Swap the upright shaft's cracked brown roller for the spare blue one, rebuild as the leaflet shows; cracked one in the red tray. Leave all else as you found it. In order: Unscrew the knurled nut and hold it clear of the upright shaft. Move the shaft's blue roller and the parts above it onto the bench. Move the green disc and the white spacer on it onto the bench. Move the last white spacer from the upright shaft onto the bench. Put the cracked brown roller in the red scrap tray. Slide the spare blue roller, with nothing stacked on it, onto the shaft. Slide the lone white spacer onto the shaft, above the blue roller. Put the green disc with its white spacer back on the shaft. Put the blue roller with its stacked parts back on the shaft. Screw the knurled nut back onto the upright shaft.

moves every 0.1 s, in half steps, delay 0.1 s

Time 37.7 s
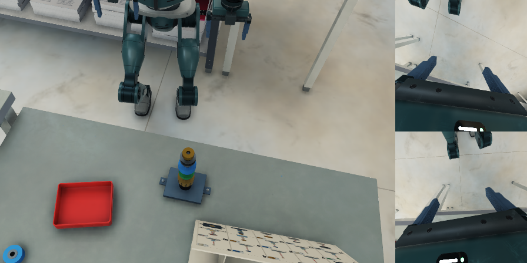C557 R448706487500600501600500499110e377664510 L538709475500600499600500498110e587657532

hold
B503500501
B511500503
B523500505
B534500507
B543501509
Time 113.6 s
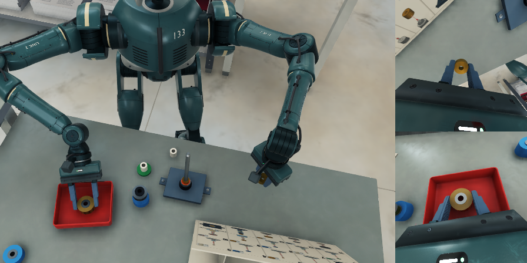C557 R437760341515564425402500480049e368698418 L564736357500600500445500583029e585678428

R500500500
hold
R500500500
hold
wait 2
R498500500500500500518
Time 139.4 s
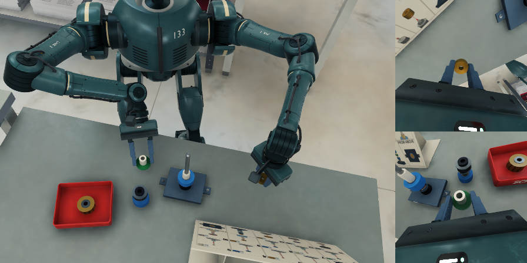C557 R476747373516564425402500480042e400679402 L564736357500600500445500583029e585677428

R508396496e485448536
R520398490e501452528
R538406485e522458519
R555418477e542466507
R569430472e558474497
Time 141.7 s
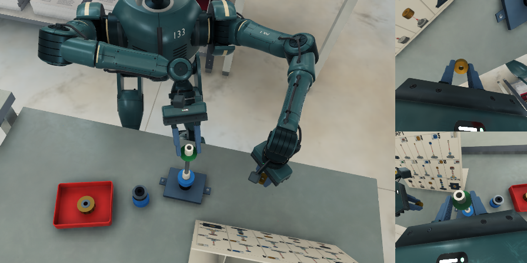C557 R509708360516564425402501480042e426662407 L564736357500600500445500583029e585677428

hold
hold
hold
R500512500
R500526500
R500538500
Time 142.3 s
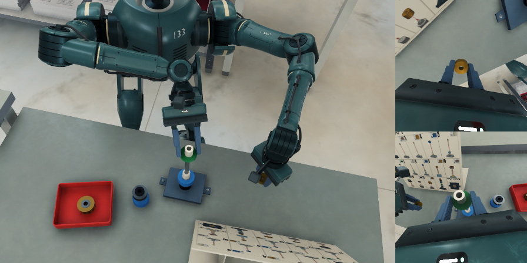C557 R509710360516564425402500480042e426663407 L564736357500600500445500583029e585677428

R500550500
R500566500
R500580500e512526484
R500576500
R498564500
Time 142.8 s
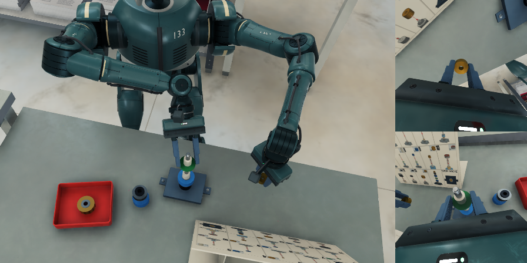C557 R509726360516564425402500480042e428668403 L564736357500600500445500583029e585677428

R498546500
R500526500
R500510500
hold
hold
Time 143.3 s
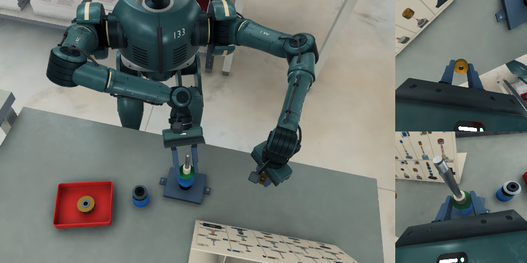C557 R509736360516564425402501480042e430673400 L564736357500600500445500583029e585677428

R500502500500500500526
hold
hold
hold
hold
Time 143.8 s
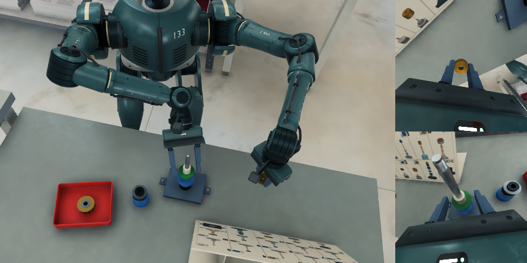C557 R509737360516564425402501480065e430673400 L564736357500600500445500583029e585677428

hold
R498500508
R496500520
R489498536
R477498553e486480510
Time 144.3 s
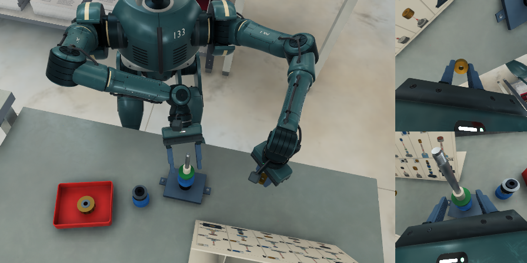C557 R508737363516564425402501480068e430673400 L564736357500600500445500583029e585677428

R457498551
R433500528
R424502494
R429502458e426504508
R435502436500500502500e432506510
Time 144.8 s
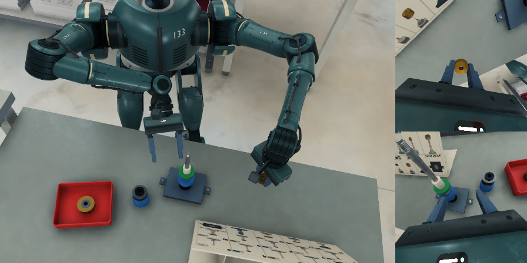C557 R493736369516564425402501480068e418670402 L564736357500600500445500583029e585677428

R438500427e436512511
R440500429e442516509
R445502437e452516507
R461508453e470514503
R479518474
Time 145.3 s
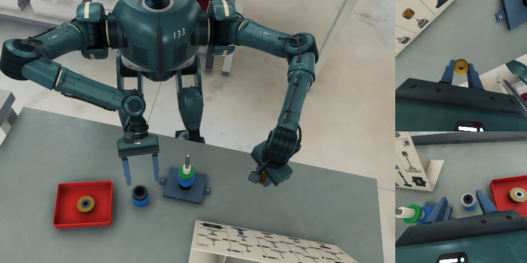C557 R477737350516564425402500480068e401673405 L564736357500600500445500583029e585677428

R492518490
R498508498
hold
hold
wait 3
R500510500
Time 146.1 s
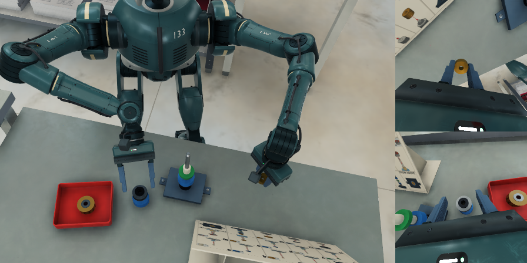C557 R476740348516564425402500480068e399676404 L564736357500600500445500583029e585677428

R500526500
R500550498
R500568498e516536480
R500572498e518538480
R502564500e514540482
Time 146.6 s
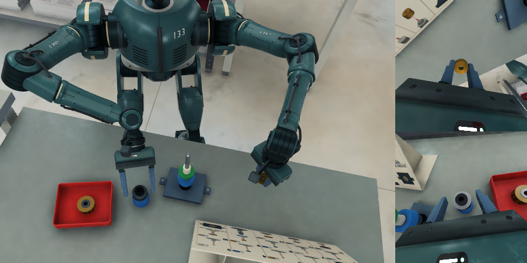C557 R476750348515564425402500480068e400681401 L564736357500600500445500583029e585677428

R500548500e508530488
R500528500
R500512500
hold
hold
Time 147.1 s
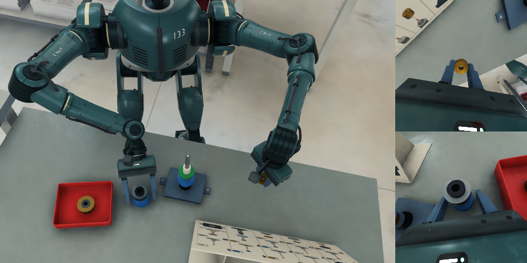C557 R476761348516564425402500480068e403688398 L564736357500600500445500583029e585678428

R500500500500500500473
hold
hold
hold
hold
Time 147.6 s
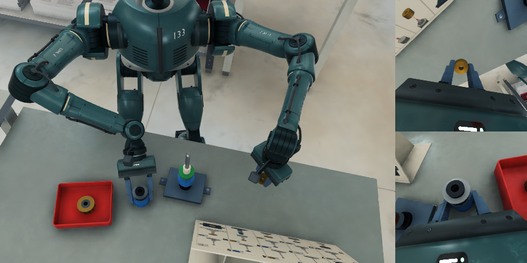C557 R476761348516564425402500480049e403688398 L564736357500600500445500583029e585678428

hold
R500498502
R500488502
R500472500
R506446502
R516422506e502450516
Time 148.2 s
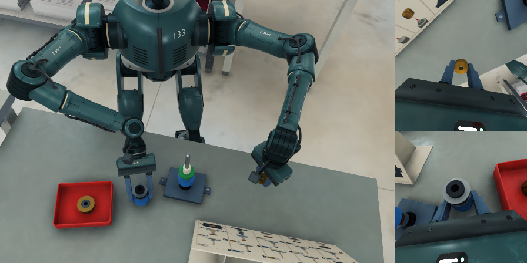C557 R476757348516564425402500480049e402686399 L564736357500600500445500583029e585678428

R524408509e512442518
R530402511e516444520
R532402511e516446520
R532400511e518450520
R532400511500500500500e517454522
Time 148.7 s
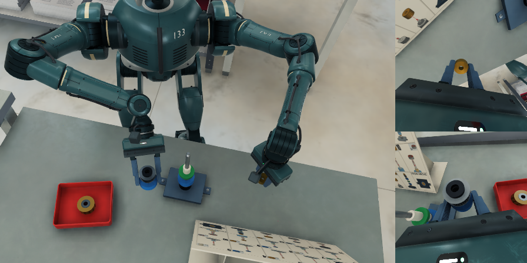C557 R483731351515564425402500480049e404672404 L564736357500600500445500583029e585677428

R534402513e519458522
R536404513e524460521
R540412515500500500500e532464519
R556436519e548472511
R571460524e564480503
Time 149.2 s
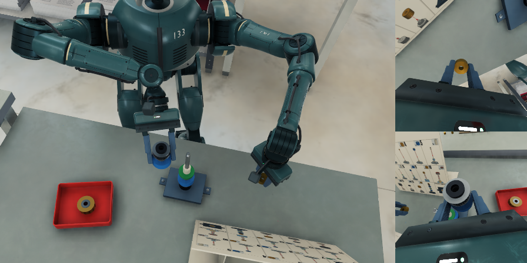C557 R494706354515564425402500480049e411660410 L564736357500600500445500583029e585678428

R573482524e566488502
R562500521e558494499
R538512513e536500497
R518516504e516504496
R504512502
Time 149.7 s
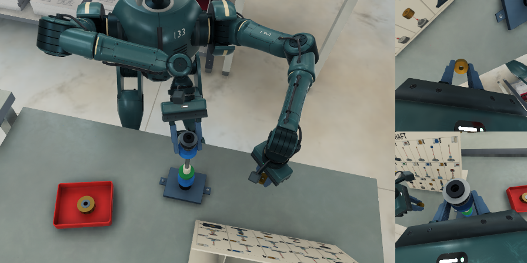C557 R509704360515564425402500480049e426657410 L564736357500600500445500583029e585677428

hold
R500500500
hold
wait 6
R500502500
R500506500
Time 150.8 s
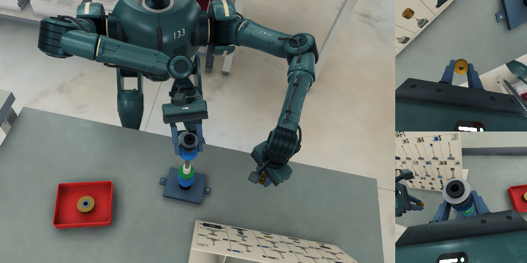C557 R509706360515564425402500480049e427658410 L564736357500600500445500583029e585677428

R500508500
R502508500
R502508498
hold
hold
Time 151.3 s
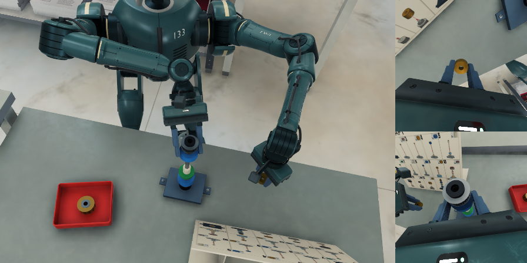C557 R509708359515564425402500480049e427659409 L564736357500600500445500583029e585677428

hold
R500512502
R500526502
R500536500
R500540500
R500540502
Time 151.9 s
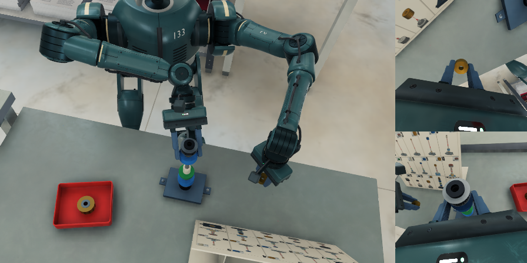C557 R509713359515564425402500480049e428661408 L564736357500600500445500583029e585677428

R500542502
R500540502
R500536502e506510494
R500528502e504506496
R500520502e502506496
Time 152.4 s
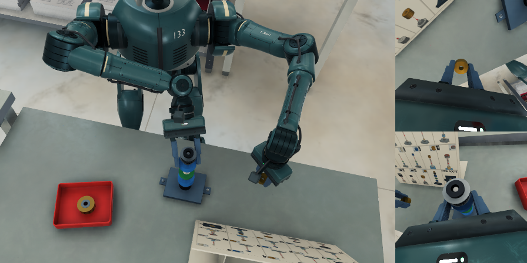C557 R509724360515564425402500480049e429665405 L564736357500600500445500583029e585678428

Re500502498
R500502502
hold
hold
R500502500500500500518
hold
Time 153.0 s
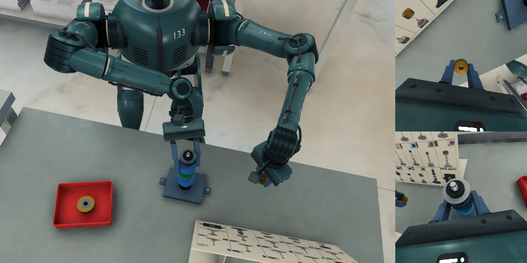C557 R509727360515564425402500480049e430665405 L564736357500600500445500583029e585677428

hold
hold
R498498510 L492494502
R495498526 L478486501
R485498544 L454470505
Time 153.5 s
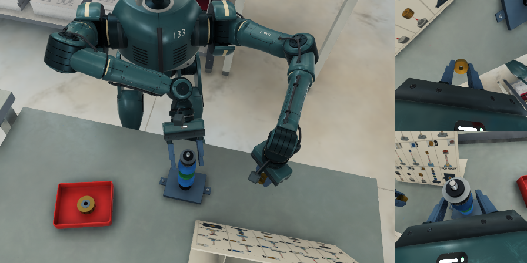C557 R509727361515564425402500480067e430665405 L564736357500600500445500583029e585677428

R471498557 L428456506
R447496545e454480515 L410446508
R420496512e424486514 L406444510
R402494486e402496516 L406444508
R397494476e394506520 L406442508
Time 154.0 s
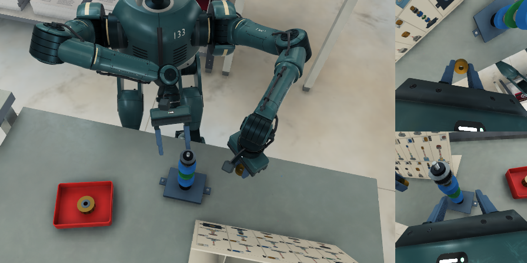C557 R500726371515564425402500480067e419661408 L547726358500600500445500583029e576671426

R395494472e391512528 L406442508
R395494470e393518534 L406444508
R397494470e397524540 L410448508
R399494472e405528544 L418452508
R415494476e423528542 L438470507
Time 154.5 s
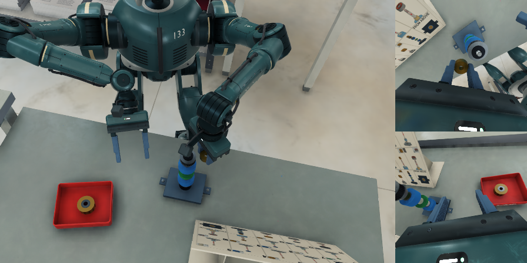C557 R468725362516564425402500480067e389665416 L518708360500600500445500583029e559664422

R440496483e449522531 L466496503
R466498491 L486508500
R486498496 L496506500
hold
hold
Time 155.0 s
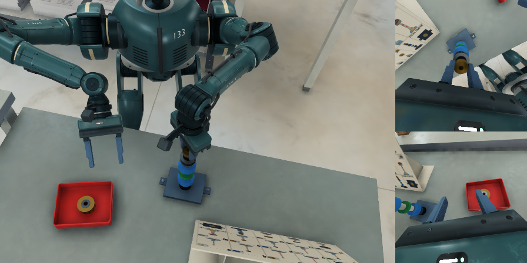C557 R454724358516564425402501480067e376671423 L508706361500600500445500583029e552663421

hold
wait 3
L500502500
L500506500
L500510500
L500510500
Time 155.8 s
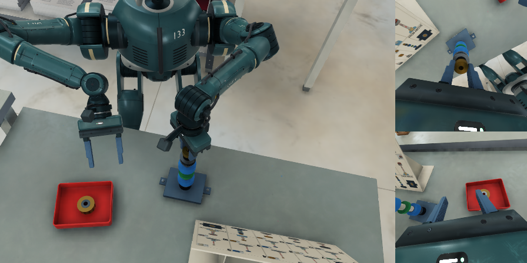C557 R454724358516564425402500480067e376670423 L508707361500600500445500583029e552663420

L500510500
L500510500
L500500500
hold
hold
hold
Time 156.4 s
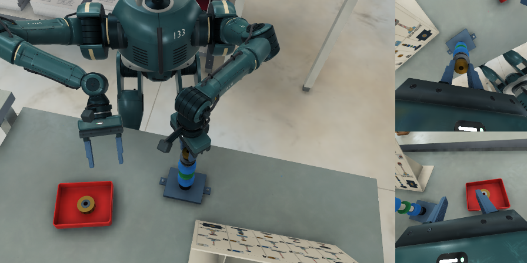C557 R454724358516564425402500480067e376670423 L508708361500600500445500583029e553664420

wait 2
L500500500500546500500
L500500500500594500500
L500500500500608500500e506512492
L500500500502608502500
L500500500502608502500
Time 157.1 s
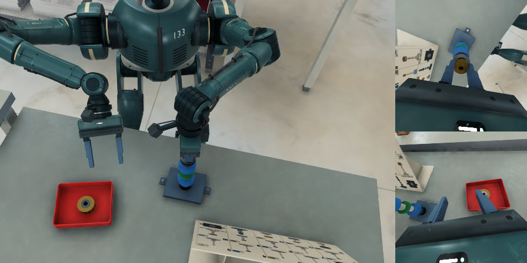C557 R454723358516564425402500480067e376670423 L508708361500600500508500600029e554666419

L500500500502610500500e502514494
L500500500502610502500
L500500500502608502500
L500500500502608500500e502510496
L500500500502610500500
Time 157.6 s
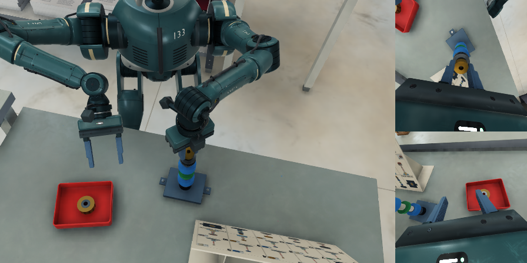C557 R454724358516564425402500480067e376671423 L509708361500600500590500544029e555670417

L500500500502610500500
L500500500502610500500e500512494
L500500500502610500500
L500500500502610500500e500510496
L500500500502608502500
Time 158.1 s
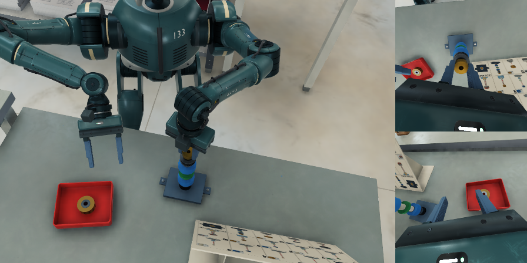C557 R454724358516564425402500480067e376670423 L509708361500600499582499443029e556674415

L500500500502608502500
L500502500502610500500e498508496
L500502500502610500500
L500502500502610502500
L500502500502610502500e500508496
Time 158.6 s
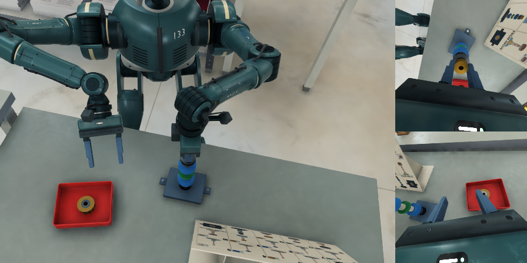C557 R454724358516564425402500480067e376670423 L509708361500600499492499400029e556676414

L500502500502608500500
L500502500502608500500e498496502
L500502500502610500500
L500502500502610500500e496502498
L500502500502610500500
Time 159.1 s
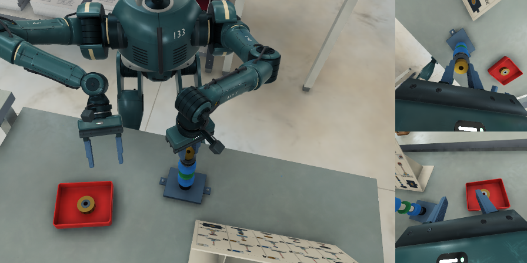C557 R454724358516564425402500480067e376670423 L509708361500600500410500457029e557677414

L500502500502602500500
L500502500502562500500
L500502500502522500500
hold
hold
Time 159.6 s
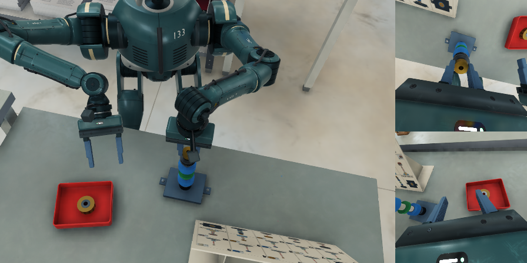C557 R454724358516564425402500480067e376670423 L509708361500600500401500515029e556679413

L500502500500500500513
hold
hold
hold
L500500502502492500500
